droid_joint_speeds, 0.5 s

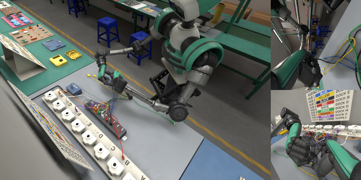R joints 39 16 -26 79 83 -82 -4, 478 3 94, -57 53 -63, 68 73 0, 2, tips 18 34 106, 19 58 108, 7 45 62, -10 43 56, -22 42 51. L joints 34 28 -32 101 88 -72 -112, 478 -1 109, 52 -54 -66, 68 73 -7, 2, tips 18 -33 107, 19 -56 110, 7 -44 67, -10 -40 59, -21 -40 54. Torso joints 273. Base. Camera 561 689 796, -23 -63 -74, -96 28 6

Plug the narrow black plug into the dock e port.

[0.00, 0.00, 0.00, 0.00, 0.00, 0.00, 0.00, 0.94, -0.006, -0.039, 0.018, -0.007, 0.038, 0.022, 0.000, 0.000, 0.000, 0.000, 0.000, 0.000, 0.000, 0.000, 0.000, 0.00, 0.00, 0.00, 0.00, 0.00, 0.00, 0.00, 1.00, 0.000, -0.002, -0.001, 0.000, 0.002, -0.002, 0.000, 0.000, -0.007, -0.002, -0.003, -0.006, -0.001, -0.003, -0.005, 0.000, 0.000, 0.000, 0.000]
